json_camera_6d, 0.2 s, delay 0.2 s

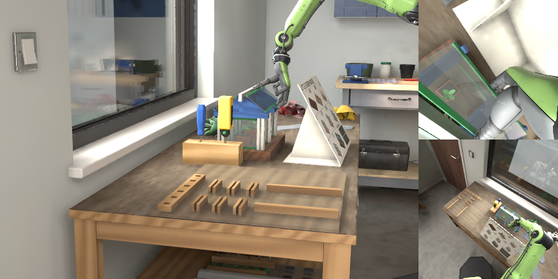R 211 -152 2124, -72 69 -8, 70 71 -8, 89, tips 14 -8 124, 24 99 126, 7 92 126, -10 43 56. Base. Camera 451, 0 -98 -19
{"arm": {"position": [0.211, -0.152, 2.124], "rotation": [0.001, 0.116, 0.993, 0.699, 0.710, -0.084], "gripper": 0.089, "thumb": [0.014, -0.008, 0.124], "index": [0.024, 0.099, 0.126], "middle": [0.007, 0.092, 0.126], "ring": [-0.010, 0.043, 0.056]}, "base": [0.000, 0.000, 0.000]}

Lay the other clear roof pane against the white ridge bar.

{"arm": {"position": [0.212, -0.152, 2.125], "rotation": [0.003, 0.118, 0.993, 0.702, 0.707, -0.086], "gripper": 0.096, "thumb": [0.014, -0.012, 0.123], "index": [0.024, 0.102, 0.125], "middle": [0.007, 0.103, 0.126], "ring": [-0.010, 0.042, 0.058]}, "base": [0.000, 0.000, 0.000]}
